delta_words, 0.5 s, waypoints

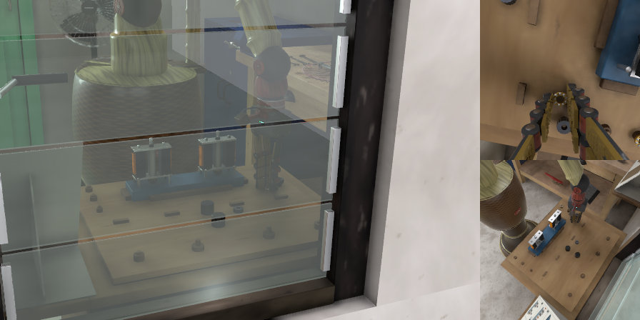R 81 560 1396, 1 100 0, -62 1 78, 19. Base. Camera 596, 1 34 94, 100 -2 0

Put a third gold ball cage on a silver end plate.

R left 16 up 107 away 3 tipaway 0 close 19 B500500500
